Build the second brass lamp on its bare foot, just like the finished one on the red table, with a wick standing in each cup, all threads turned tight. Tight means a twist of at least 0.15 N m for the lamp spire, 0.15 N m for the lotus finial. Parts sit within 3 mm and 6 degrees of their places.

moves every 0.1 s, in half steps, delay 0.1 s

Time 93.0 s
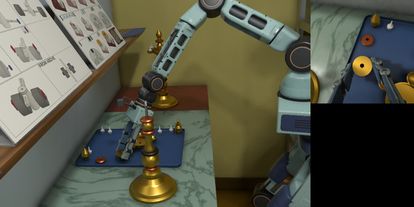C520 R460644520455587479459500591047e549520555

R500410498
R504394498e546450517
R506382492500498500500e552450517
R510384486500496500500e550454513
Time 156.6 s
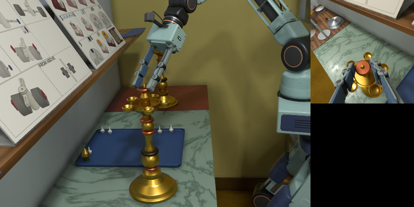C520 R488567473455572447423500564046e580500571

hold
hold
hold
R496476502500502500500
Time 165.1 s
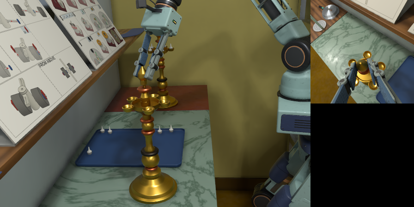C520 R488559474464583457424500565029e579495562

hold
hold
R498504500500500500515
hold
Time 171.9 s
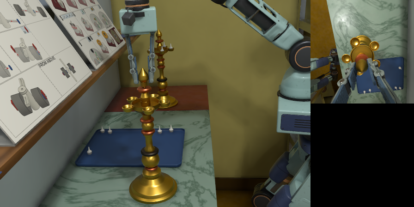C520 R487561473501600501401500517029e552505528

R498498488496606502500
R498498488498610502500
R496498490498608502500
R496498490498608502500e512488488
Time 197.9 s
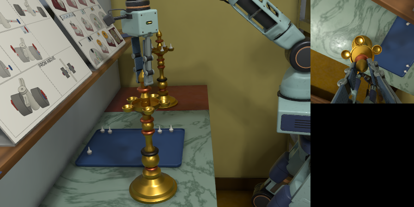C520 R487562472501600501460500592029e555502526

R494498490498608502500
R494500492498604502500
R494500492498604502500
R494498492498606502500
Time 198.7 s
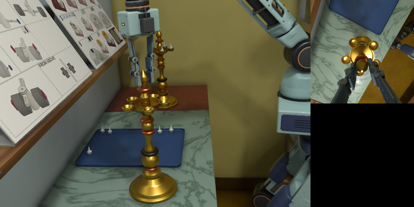C520 R487562472501600500596499529029e560497519

R498500496500606502500
R498500496500604502500e510492488
R500500496500606502500
R500500496500606502500
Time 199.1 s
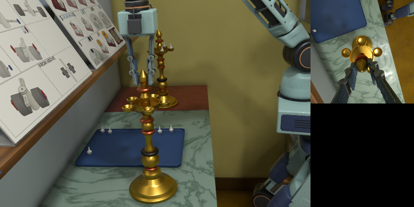C520 R486562472501600500592499462029e562496516

R502500496500572502500
R502500494500530502500
hold
hold
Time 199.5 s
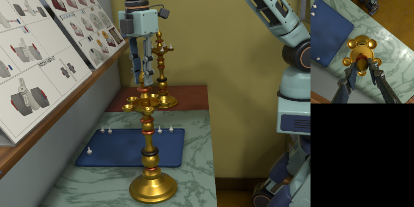C520 R486562472500600500570500428029e563495514

R502500494500504500516
hold
hold
R500500502
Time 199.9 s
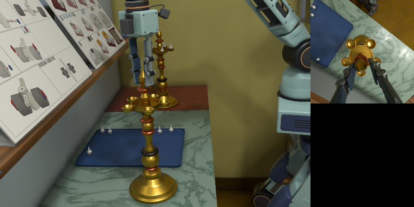C520 R486562471500600500569500427045e563495514

R500500502500490502500
R500498500500466502500
R500498500500448500500
R500500502500442498500
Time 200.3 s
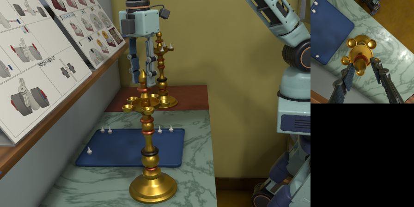C520 R486562471499600500580501440045e563495515

R500492502500446500500e492506512
R500470500500462500500e494504506
R502448510500474500500e498500502
R506438526500472500500e508494510
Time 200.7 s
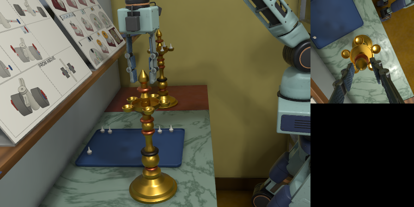C520 R486557472500600500595500470045e562496516

R511440554500468500496e518484524
R515464582502472500500e531474541
R518490598502472500495
R522518600500472500500
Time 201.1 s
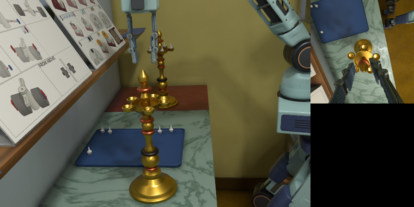C520 R489547485500600500600501492040e568490524

R524540594500470500500
R525560582502470500500
R525572574502470498497
R523576570502472498500
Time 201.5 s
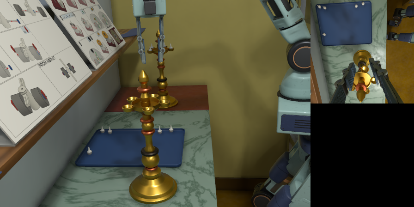C520 R494557504499600500599501514038e579485533

R523576574500472500500
R523574572500470500500
R523574570502472500497e517498530
R523574570502472500500e513502532
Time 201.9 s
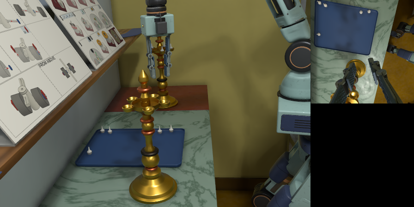C520 R500574520500600500594500535035e584484539

R525574572502472500500
R525576572500470500500
R523574572500472500500
R523576574502472500500
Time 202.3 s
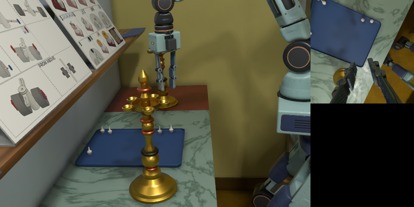C520 R506593537500600500582500557033e585485546

R523574572502472500496
R525576572502472500500
R525576574500472500497e493524554
R523574570500472500500
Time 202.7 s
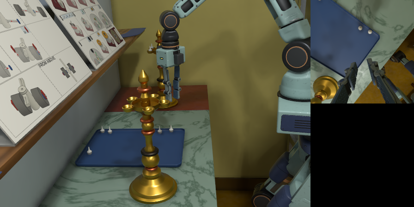C520 R511609553500600500568500573028e583489555

R521576572502470500500
R513576570502468500500
R499574564500468500497
R473566548500470500500
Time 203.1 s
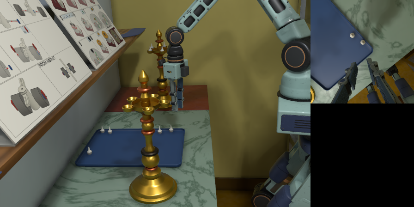C520 R514624566500600500552500585026e580498568

R457554533502472500500
R454536517502478502500
R468518507502486502500e480528514
R486506502
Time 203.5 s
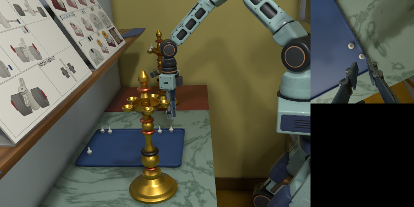C520 R506634572500600500535500594025e572507574

hold
hold
R500500500
R500508500
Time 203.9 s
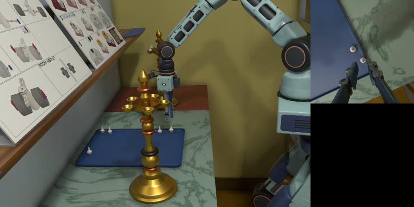C520 R505635572500600500533500594025e572508574

R500526500
R500538502
R500540502
R500534500
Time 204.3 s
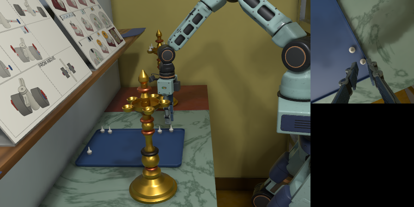C520 R505640572500600500534500594025e569511575

R500520500
R500512500
hold
hold
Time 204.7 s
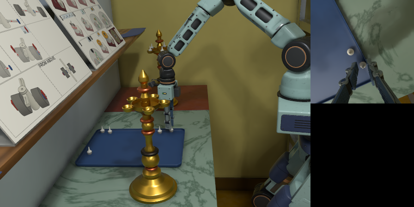C520 R505645572500600500533500594025e568513575

R500498500500500500481
hold
hold
hold
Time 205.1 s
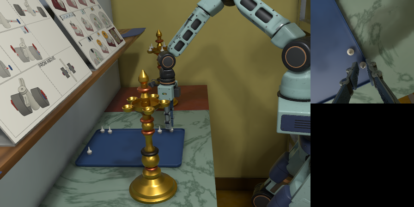C520 R505645572500600500533500594011e568513575

hold
hold
hold
hold
R500474500
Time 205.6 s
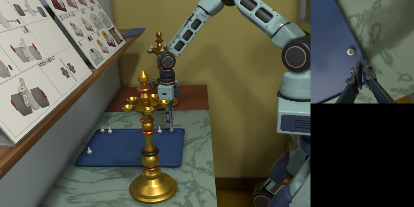C520 R505645572500600500533500594002e568513575

R498446494
R490424476500496500500
R477416456500494500500e516466476
R465418441500492500500
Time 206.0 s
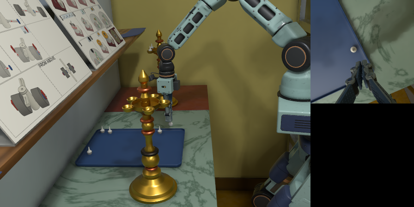C520 R503630567499600500531500595002e572506571

R459424429500492500500
R459428423500492498500
R459426419498490498500
R463428419498490500500
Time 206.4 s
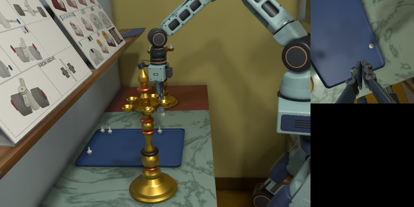C520 R495615553500600500526500597002e570501563

R467432421500492500500
R468428415500492500500e487490464
R473430416500490500500e487494468
R477432418500490500500e485494464
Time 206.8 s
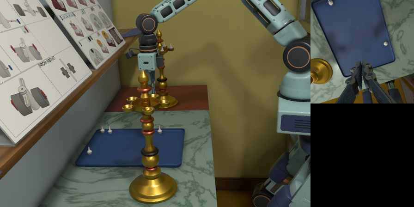C520 R487600535500600500519500598002e567499554

R478434414500492500500e485494462
R482432410498492500500
R486432414498492500500
R488432412500490500500
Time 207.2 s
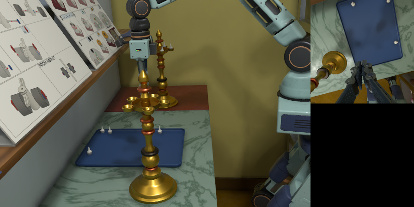C520 R483585517500600500512500599002e564497546

R488434408500490500500
R488440404500490500500
R486450404500490500500
R482462396500490500500e459530441
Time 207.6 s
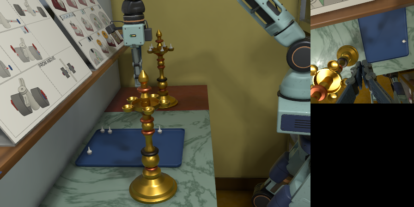C520 R480571497500600500505500600002e558499534

R476474392500490500500
R472488394498490500500
R472498402498490500500
R477502426500492500500
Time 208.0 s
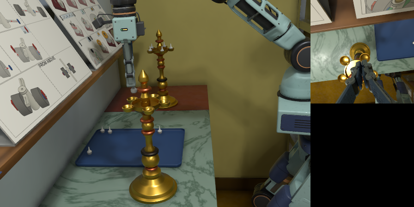C520 R475566474500600500497500600002e548509517

R483504448500494502500
R492502474
hold
hold
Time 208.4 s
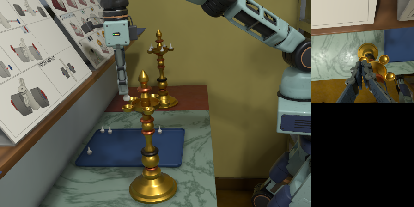C520 R472566464500600500493500600002e546514509

hold
R500514502
R502528506
R500530504
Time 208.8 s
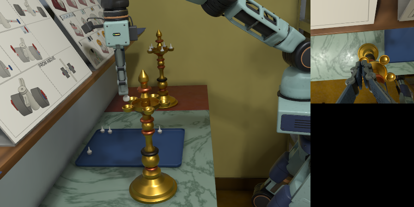C520 R472568465500600500493500600002e546513511

R500524502
R500516500
R500510500500500500513
hold
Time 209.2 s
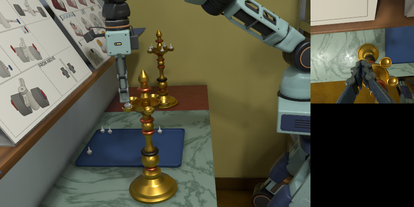C520 R472573465500600500493500600002e546513513

hold
hold
hold
hold
R502478510
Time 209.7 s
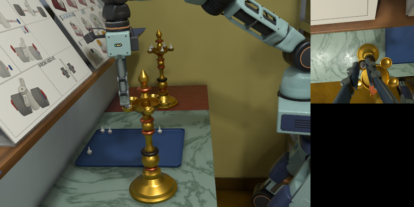C520 R472573465500600500493500600019e546513513

R504458526
R511464560500504500500e517474544
R518484592500508500500e527460576
R520504608500510500500
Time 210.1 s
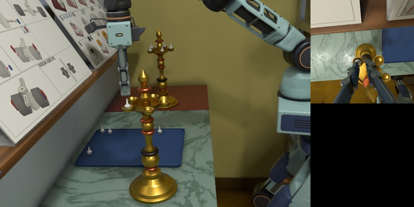C520 R474567474500600500495500600019e550507522

R522520608500508500500
R520542598500508498500
R516560592500508498503
R514570590500506500500
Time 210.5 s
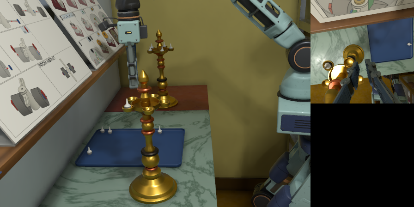C520 R479573497500600500502500600019e558500537

R516570588500506500500e521496556
R516572588500508500500e517502554
R516572586500508500500e515504546
R516572588502506500500e513506542
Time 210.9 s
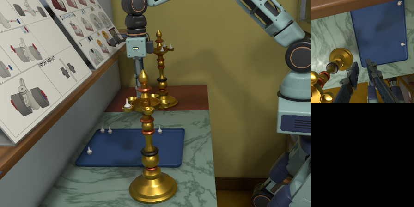C520 R482591518500600500508500600022e563500549

R516572588502506500500
R516572588500506500500
R518572590500508500500
R518572590500508500500
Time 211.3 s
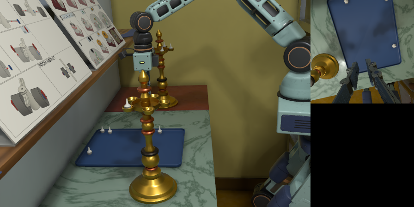C520 R486605535500600500512500599022e565502557

R516572588500506500500
R516574588500508500500e501530546
R516572588502508500503e501532546
R516570586502506500503
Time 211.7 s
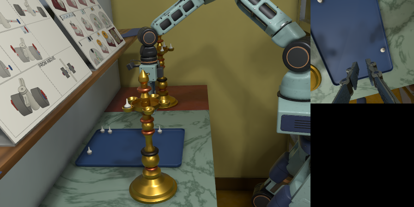C520 R489621554500600499518501598022e565508567

R513562578500506500500
R513550562
R509534544502504500500
R504518522
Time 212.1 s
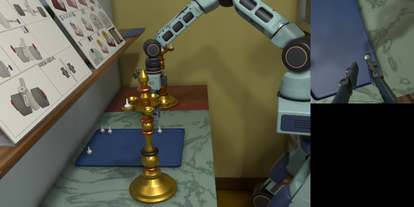C520 R492633569500600499522501598025e565514574

hold
hold
hold
hold
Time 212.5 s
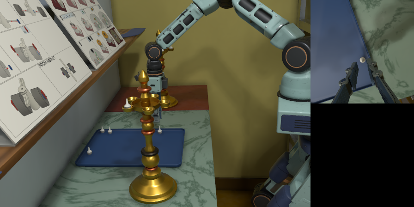C520 R493634571500600500523500597025e565514574

R500520500
R500540500
R498546500
R498538500
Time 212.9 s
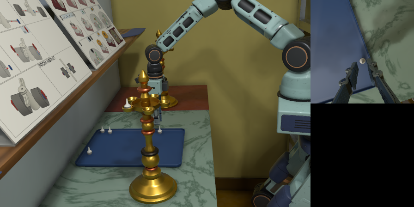C520 R493640571501600500522500597025e562518574

R500524500
R502514500
R500506498
hold
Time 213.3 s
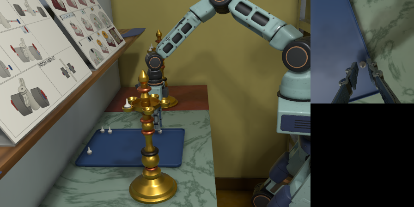C520 R493645571500600500523500597025e561520575

hold
R500500500500500502482
hold
hold
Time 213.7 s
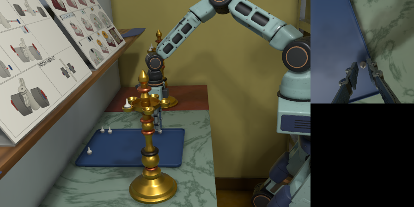C520 R493645570499600500523500597020e561519575

hold
hold
hold
R500500500500500498497
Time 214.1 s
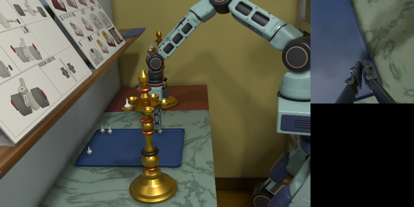C520 R493645571499600500523500597004e561519575

hold
hold
hold
R500476500e512490506
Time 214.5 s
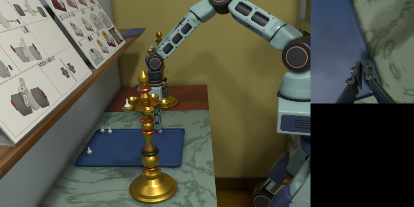C520 R493645571500600500523500597002e561520574

R498450496
R494426482
R485418464
R479418444
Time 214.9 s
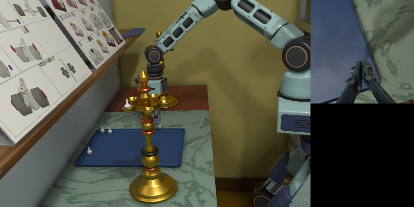C520 R492633568500600500523500597002e565513572

R475422430498502500500
R473426426
R475428426e493480464
R477428424500502500500e493482464
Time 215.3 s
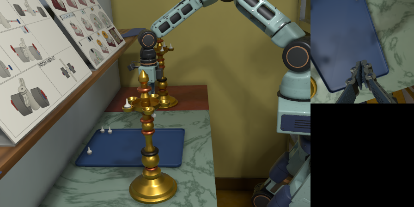C520 R486616553500600500523500597002e564506563

R479428424
R481428424
R485428422
R487428422500502500500
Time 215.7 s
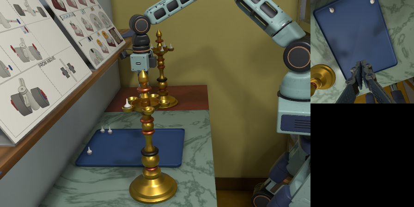C520 R481600537499600500524500597002e563502554

R489430424
R491430422498502500500
R493430420498502498500
R495430420e487498462
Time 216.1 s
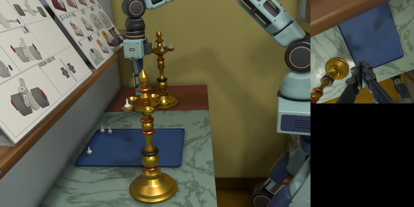C520 R479584520500600500526500597002e562499544

R497434418500502500500e487500462
R494440412
R492450406500502500500
R486466404
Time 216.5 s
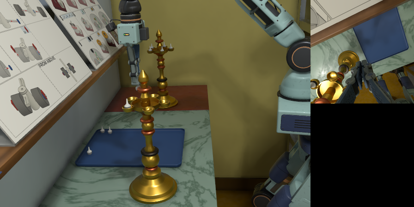C520 R478570501500600500527500596002e558500534

R484478410
R489490432500502500500
R491496452
R496500476
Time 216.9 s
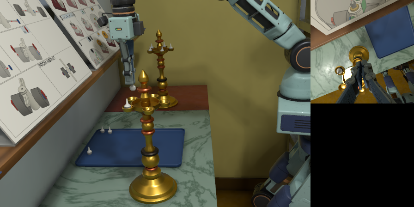C520 R475566484500600501528499596002e552504524

hold
R500500500498500500500
hold
R500504500
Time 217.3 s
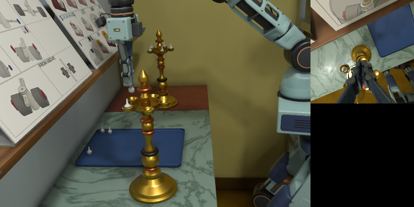C520 R475566482500600500528500596002e552505523

R500516500
R500528500
R500530500
R500524500
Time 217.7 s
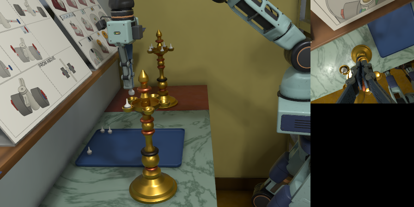C520 R475570482500600500528500596002e552505524

R500516500
R500510500500500500513
hold
hold
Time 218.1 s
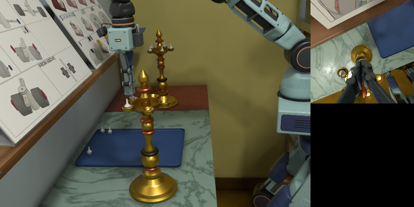C520 R475573482500600500528500596006e552505525

R500500500
hold
hold
R500476502
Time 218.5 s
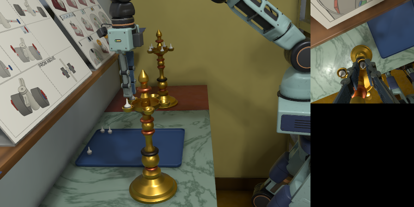C520 R475573482500600500528500596019e552505525

R500456508500500502500e504496502
R499466536502500506500e518482524
R495496568504500512500e533470543
R492524588504500514500e541466553
